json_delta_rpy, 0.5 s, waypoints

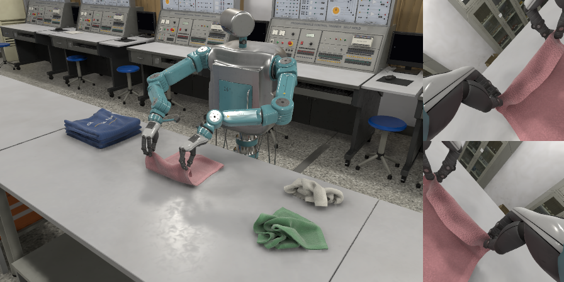R 670 -93 896, 20 4 -98, 96 21 21, 1, tips 17 33 125, 21 49 125, 5 48 124. L 668 109 896, 21 -4 -98, -96 20 -21, 0, tips 16 -35 125, 22 -50 126, 8 -50 125. Base. Camera 1632 934 1598, -73 -53 -42, -59 81 0

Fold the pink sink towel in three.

{"right": {"position": {"x": 26.5, "y": 1.1, "z": -21.9}, "rotation": {"roll": 0.4, "pitch": -0.3, "yaw": 0.0}, "grip": 0.00, "thumb": {"thumb_x": 2.9, "thumb_y": 37.1, "thumb_z": -17.6}, "index": {"index_x": -3.3, "index_y": -24.4, "index_z": -13.5}, "middle": {"middle_x": -0.2, "middle_y": -7.9, "middle_z": -4.5}}, "left": {"position": {"x": 27.0, "y": 0.0, "z": -22.3}, "rotation": {"roll": -0.2, "pitch": -0.2, "yaw": 0.1}, "thumb": {"thumb_x": 3.6, "thumb_y": -36.3, "thumb_z": -18.2}, "index": {"index_x": -3.3, "index_y": 24.6, "index_z": -13.0}, "middle": {"middle_x": -3.4, "middle_y": 10.9, "middle_z": -6.0}}}
